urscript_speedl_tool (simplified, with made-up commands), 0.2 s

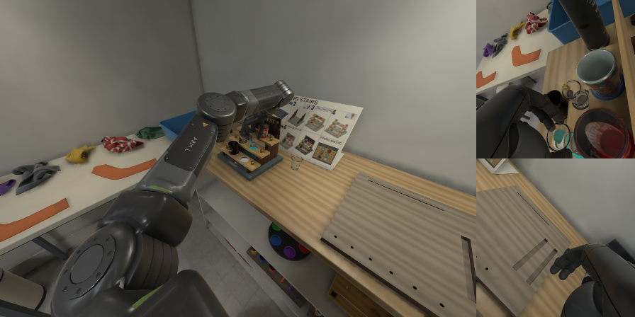R 485 278 -35, 4 100 8, 51 -9 85, 61, tips 14 9 124, 24 85 126, 6 85 125, -10 40 66, -21 39 60. L 58 352 650, 0 100 0, 94 0 -34, 30, tips 15 -23 124, 23 -69 125, 6 -69 125, -11 -43 56, -22 -42 51. Base. Head 46 34. Camera 512, -2 59 81, 100 3 0

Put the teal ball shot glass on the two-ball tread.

right: speedl(in_tool([-0.001, -0.002, 0.000, 0.00, 0.00, 0.00]), a=5)
right: rq_move(91)
right: set_thumb([0.000, 0.000, 0.000])
right: set_index([0.000, 0.000, 0.000])
right: set_middle([0.000, 0.000, 0.000])
right: set_ring([0.000, 0.000, 0.000])
right: set_little([0.000, 0.000, 0.000])
left: speedl(in_tool([-0.002, 0.000, -0.001, 0.00, 0.00, 0.00]), a=5)
left: rq_move(214)
left: set_thumb([0.000, 0.000, 0.000])
left: set_index([0.000, 0.000, 0.000])
left: set_middle([0.000, 0.000, 0.000])
left: set_ring([0.000, 0.000, 0.000])
left: set_little([0.000, 0.000, 0.000])
set_base([0.000, 0.000, 0.00])
set_head([0.00, 0.00])
